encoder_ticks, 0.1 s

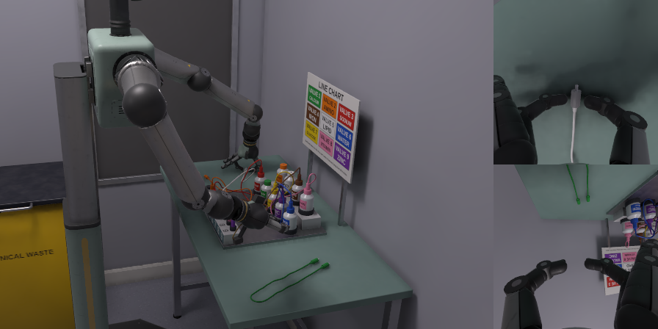R joints 43 103 -108 113 34 5 -16, 422 -505 228, 86 20 -47, -23 97 -1, 24, tips 0 -22 129, 23 99 132, 0 20 131, -23 102 129. L joints 68 15 -121 27 -58 8 -96, 619 372 3, -1 24 -97, 87 -47 -13, 22, tips 0 21 129, 23 -103 129, 0 -19 131, -23 -103 129. Torso joints 927. Base. Camera -143 -1787 993, 31 87 -39, 95 -32 3
2534,3217,820,3332,2440,2107,1862,24,0,-22,129,23,99,132,0,20,131,-23,102,129,2817,2224,668,2355,1389,2135,956,22,0,21,129,23,-103,129,0,-19,131,-23,-103,129,927,0,0,2048

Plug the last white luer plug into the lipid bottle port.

2534,3217,820,3332,2439,2106,1862,24,0,-21,129,23,103,128,0,20,131,-23,102,130,2817,2225,667,2359,1390,2133,953,23,0,22,129,23,-102,129,0,-19,131,-23,-102,130,927,0,0,2048
